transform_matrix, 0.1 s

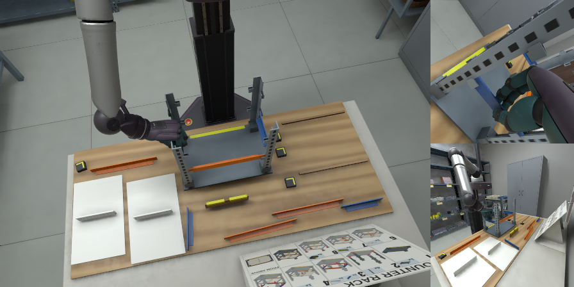R 456 -211 144, 21 17 -96, -22 97 12, 0, tips 15 40 124, 23 56 124, 6 52 125, -10 43 56, -22 42 51. Base. Camera 931 -137 992, -47 4 -88, 19 98 -5
matrix: -0.953 -0.219 0.211 0.456 -0.185 0.968 0.169 -0.211 -0.241 0.122 -0.963 0.144; gripper: 0.000; thumb: 0.015 0.040 0.124; index: 0.023 0.056 0.124; middle: 0.006 0.052 0.125; ring: -0.010 0.043 0.056; little: -0.022 0.042 0.051
base: 0.000 0.000 0.000

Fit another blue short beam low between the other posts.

matrix: -0.953 -0.219 0.210 0.456 -0.185 0.968 0.169 -0.211 -0.240 0.122 -0.963 0.142; thumb: 0.015 0.039 0.124; index: 0.023 0.057 0.124; middle: 0.006 0.053 0.125; ring: -0.011 0.042 0.056; little: -0.021 0.041 0.052
